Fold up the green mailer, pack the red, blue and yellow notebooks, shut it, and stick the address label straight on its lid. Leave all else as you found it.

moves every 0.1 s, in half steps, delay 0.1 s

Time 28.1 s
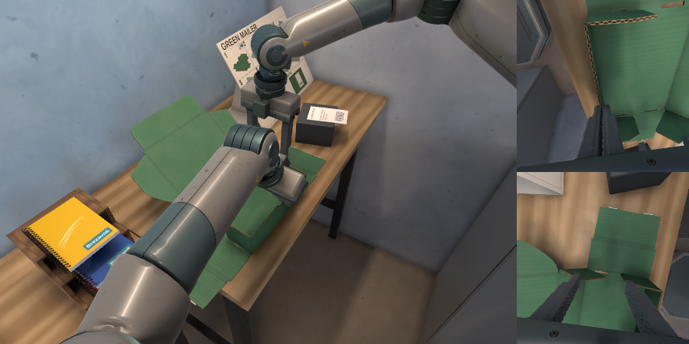C542 R503622401497600502583504444078e587533412 L512630369526588541418498557002e467571261

R529536485
R520540497 L502522495495496498527
R513540506
L501508502
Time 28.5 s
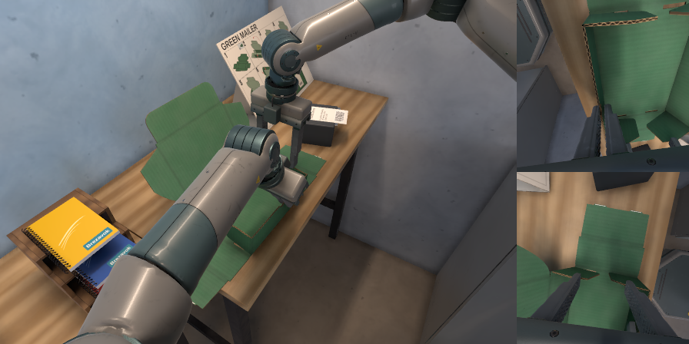C542 R507624398497600502583504444077e589533413 L512632368526588540418498557023e467572261

hold
L499500503
L484470487494500502500
L464430462489500506496
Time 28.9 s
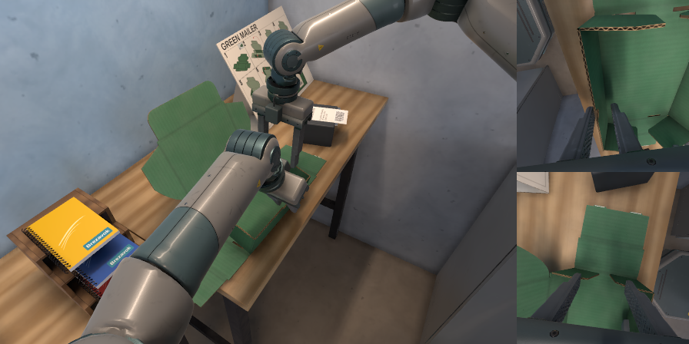C542 R508624399497600502583504445077e590533414 L512633368526588540417499556029e467573261

L440414437488518513500
L423428420490544519491
L411460412492572524500
L403486408493590526485
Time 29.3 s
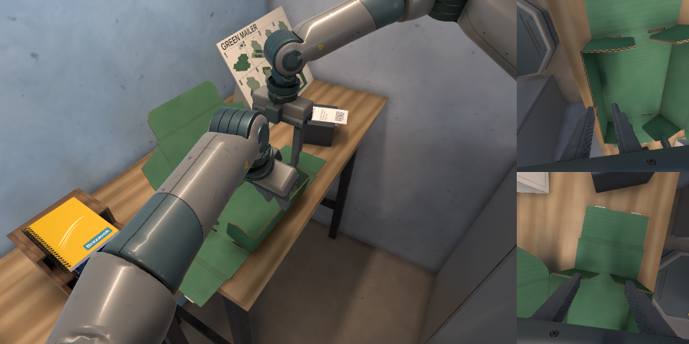C542 R508624399497600502583504444077e590533414 L504622360523591533422497562029e466565257

L401498407494600528500
L398504406492604531495
L398506406492604531500
L396506407493606533500e493486460
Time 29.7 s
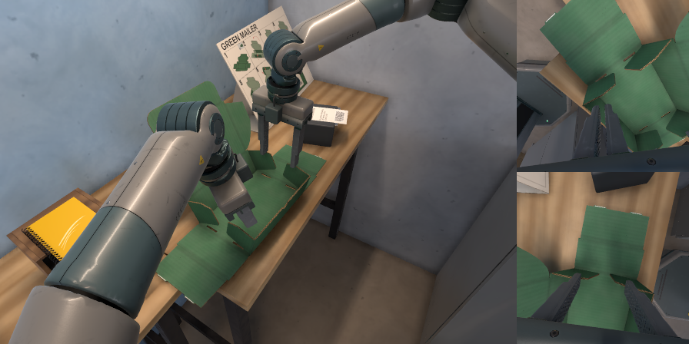C542 R508624399497600502583504444077e590533414 L489620345522596518464491593009e464564249

L394506407494606530500e493484460
L393508410494606530491
L396522418494598528500
L398540429495586526500
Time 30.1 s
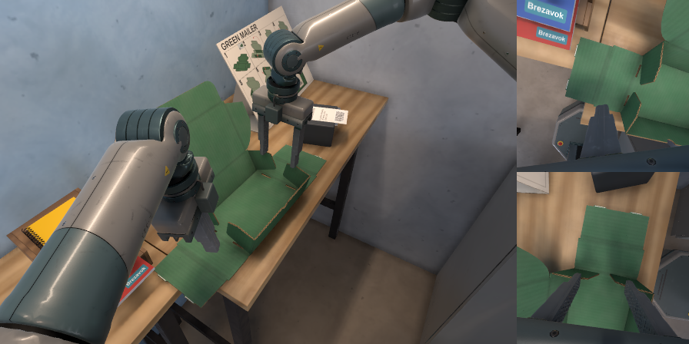C542 R508624399497600502583504444077e590533414 L472621330512599505524492597000e463562242

L405574448494562519500
L415606468
L438600483
L464566495
